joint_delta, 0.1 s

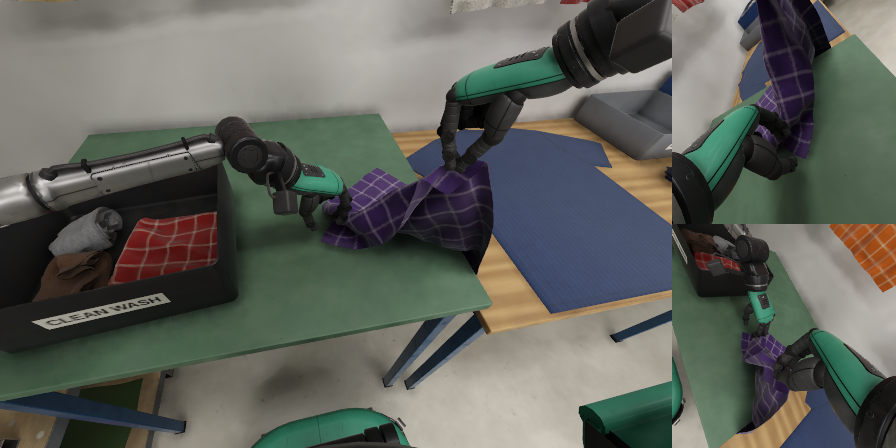R joints 95 90 -65 133 101 -70 9, 384 -235 1098, 1 0 -100, 80 60 1, 0, tips 17 40 125, 24 50 125, 7 49 126, -10 43 56, -22 42 51. L joints 86 29 -89 99 84 -48 -6, 465 -75 919, 2 -5 -100, -27 96 -5, 33, tips 15 -22 124, 24 -71 126, 6 -71 125, -10 -40 66, -21 -39 59. Torso joints 256. Base. Head -12 43. Camera 129 -17 1306, 64 -15 -76, -20 -98 2

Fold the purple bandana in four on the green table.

Rt498510496i498497499m499493497r500500500l501499500 L497500500499502501492501t500500500i500500500m500500500r500500500l499500500 B500500500
